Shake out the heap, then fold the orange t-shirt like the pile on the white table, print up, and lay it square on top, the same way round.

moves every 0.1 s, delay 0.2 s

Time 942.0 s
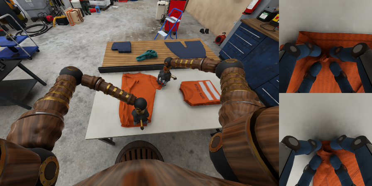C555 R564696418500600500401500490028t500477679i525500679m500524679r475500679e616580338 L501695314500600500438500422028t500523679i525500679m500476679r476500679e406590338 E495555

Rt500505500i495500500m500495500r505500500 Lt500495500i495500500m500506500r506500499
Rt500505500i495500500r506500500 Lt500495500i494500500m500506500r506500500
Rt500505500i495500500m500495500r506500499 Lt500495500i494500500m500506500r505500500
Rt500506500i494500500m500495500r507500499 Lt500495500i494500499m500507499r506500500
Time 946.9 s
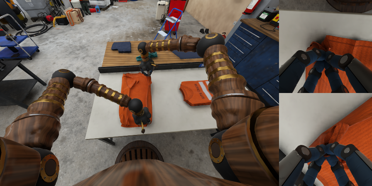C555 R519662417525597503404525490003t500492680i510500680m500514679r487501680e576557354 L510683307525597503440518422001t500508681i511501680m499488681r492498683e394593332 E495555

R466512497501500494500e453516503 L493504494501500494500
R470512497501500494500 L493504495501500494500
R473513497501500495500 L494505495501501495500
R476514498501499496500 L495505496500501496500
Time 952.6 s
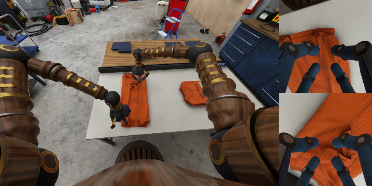C555 R506673412503600501400503505045t500468679i532500678m500532678r468500679e585567352 L464673311503600500416502446039t500530679i529500679m500471679r470500679e372550323 E495555

L499500499
hold
hold
hold
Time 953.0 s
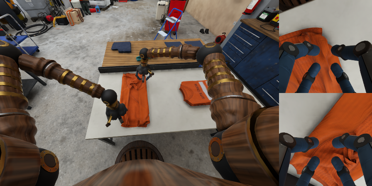C555 R510673412500600500400500506045t500468679i532500678m500532678r468500679e588567352 L460672312500600500415500448039t500530679i529500679m500471679r470500679e372549323 E495555

hold
L501499498
hold
hold
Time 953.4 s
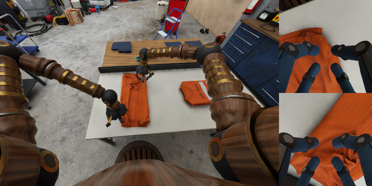C555 R510673412500600500400500506045t500468679i532500678m500532678r468500679e587567352 L460672312500600500415500448039t500530679i529500679m500471679r470500679e372549323 E495555

hold
R499510498500508500500t500501500r501500500 L499500499500501500500t500505500i505500500m500495500r495500500
R498520497500515500500t500505498i493500497m500493497r508500497 L497500498500502500500
R496524497500517500500t500502500i499500500m500499500r502500500 L496500498
R495521497501517500500t500503499i495500499m500495499r506500498e490514501 L496499499500501500500m500498500
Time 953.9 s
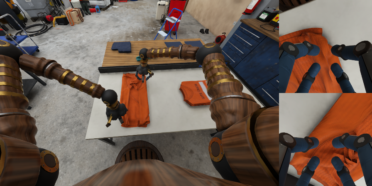C555 R509675412500600500401500511045t500468679i532500678m500532678r468500679e587568352 L460672312500600500414500448042t500531679i530500679m500470679r469500679e372549323 E495555

R493518496501517500500t500509496i488500495m500488495r513500494e489511501 L496499499500502500500
R492515496501517501500t500500501i500500501m500500501r501500500e488511502 L496500498500502500500
R491512497500517501500t500496502i505500503m500505503r493500503 L497500498500502500500
R490508497500516500500 L497500498
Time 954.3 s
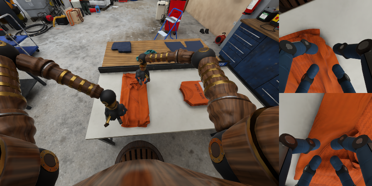C555 R507686411500600500408500540027t500476676i522500675m500522675r479500675e583575352 L458673312500600500413500451049t500534679i534500679m500466679r465500679e370548321 E495555

R487505496500509500500t500498501r495500502 L497500499500502500500
R485504496m500501500 L497500499
R482503496 L498500499500501500500
R479502495501500500500e479504503 L498500498500502500500
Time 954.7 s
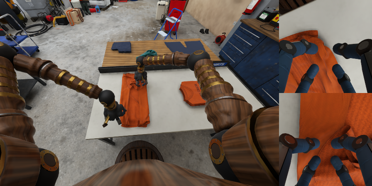C555 R502690410500600500417500556040t500470679i529500679m500529679r471500679e578578353 L456673312500600500411500454049t500534679i534500679m500466679r465500679e369547320 E495555

R478501495e478502503 L498500498
R477500495 L498500499501502500500
R477499495 L499500499
R476499495 L499500499500502501500
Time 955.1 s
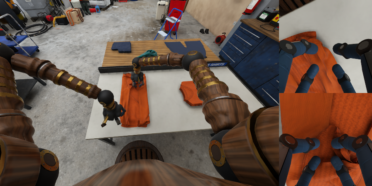C555 R492691409500600500417500556040t500470679i530500679m500529679r471500679e570578354 L455673311500600500410500456049t500534679i534500679m500466679r465500679e368546320 E495555

R475499495 L499501499
R474500494e474504500 L499501499500501500500
R473500494e474503499 L499500499500502500500
R475499495e474504499 L499500498500502500500
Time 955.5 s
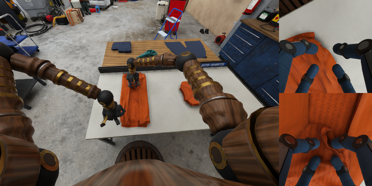C555 R481691407500600500417500556040t500470679i530500679m500529679r471500679e561580354 L454673311500600500409500458049t500534679i534500679m500466679r465500679e368546320 E495555

R478499494e476505499 L500500498500502500500
R481499495 L500500499
R487499495 L500500499500501500500
R493498496 L500501499500502500500
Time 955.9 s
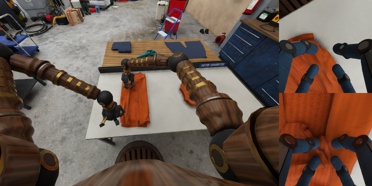C555 R470691405500600500417500556040t500470679i530500679m500529679r471500679e552581354 L454674311500600500408500461049t500534679i534500679m500466679r465500679e368546320 E495555

R497493496
R500487495 L501500499500502500500
R502480495 L500500499
R502476493e503486503 L500501499500502501500
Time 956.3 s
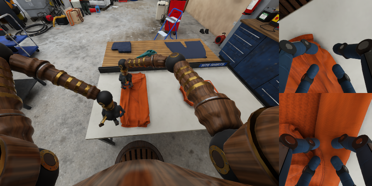C555 R467689403500600500417500556040t500470679i530500679m500530679r471500679e552580354 L454674311500600500407500463049t500534679i534500679m500466679r465500679e368546319 E495555

R502476493
R502480492t500497500i503500500m500503500r497500500 L501500499500501500500
R506486489499497500500t500495500i505500500m500505500r495500500 L500500499500502500500
R510490486499495500500 L500501498
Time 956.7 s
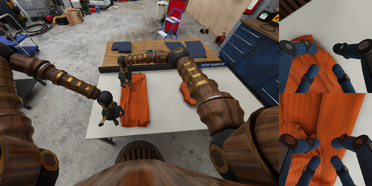C555 R467680401500600501417500556040t500470679i530500679m500530679r470500679e555573355 L453674311500600500406500465049t500534679i534500679m500466679r465500679e368545320 E495555

R517492483500494500500r497500500 L501501498501502500500
R523493480500493500500e525492500 L502501499
R530494477499493500500e530490499 L502500499500502500500
R534494474499494500500e533491498 L501500499
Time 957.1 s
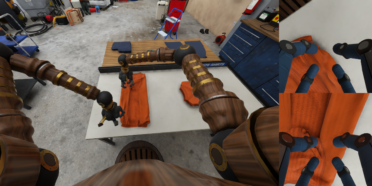C555 R472676395500600501413500549049t500465679i534500679m500534679r466500679e565569355 L453675311500600500405500468049t500534679i534500679m500466679r465500679e369546320 E495555

R537494472499494500500e539492495 L501501499500502500500
R538495470499493500500e538491494
R538496469499493500500 L501501499500502500500
R539498467499494499500 L501502498500502500500
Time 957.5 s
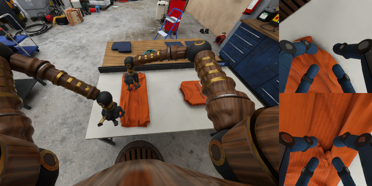C555 R487674383500600501408499540049t500465679i534500679m500534679r465500679e582564353 L453676311500600500404500470049t500534679i534500679m500466679r465500679e369546320 E495555

R536495468499494500500 L501499500500503500500
R533497467499493500500e531492490 L501501499500503500500e506495504
R528498468500493500500e524491491 L501501499500504501500e506496505
R524499468499494499500e520494492 L501501498500504501500e503502503
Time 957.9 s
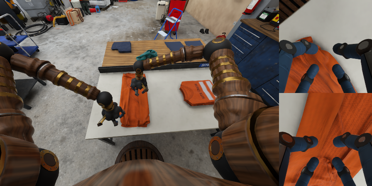C555 R503672370499600501405499531050t500465679i534500679m500534679r465500679e598559348 L453676311500600500403500474049t500534679i534500679m500466679r465500679e369544321 E495555

R519500468499494499500e517497493 L502502498500504500500e504501503
R515500469499494500500e513496494 L502502498501504500500
R515502469499494500500e512498494 L503501498501504500500
R515503468500494500500 L504501498500504500500
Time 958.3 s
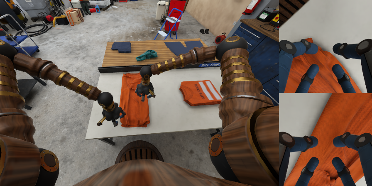C555 R512672356500600501402500521050t500465679i534500679m500534679r465500679e607556345 L453677311500600500402500480049t500534679i534500679m500466679r465500679e371545322 E495555

R514504467500494499500 L504502498500504500500
R513503467499494499500 L504501498500504500500
R512505466499494500500 L503502497500503500500
R511506466500494500500e506503497 L504502497500504500500
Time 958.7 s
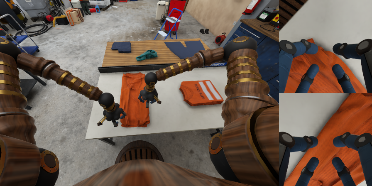C555 R518674342500600501401500512050t500465679i534500679m500534679r465500679e612557342 L455678311500600500401500486049t500534679i534500679m500466679r465500679e373546324 E495555

R510507465500494500500e504504498 L504502497500504500500
R509508465500494500500e503506499 L504502498500504500500
R508509464499494500500 L504503498500504500500
R506508466499495499500 L504502498500504500500
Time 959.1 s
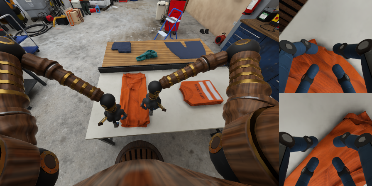C555 R523677327500600501400500503050t500465679i534500679m500534679r465500679e615559341 L457679310500600500400500492049t500534679i534500679m500466679r465500679e375547326 E495555

R503505479500497499500 L503501498
R501501493500499500500
hold
hold
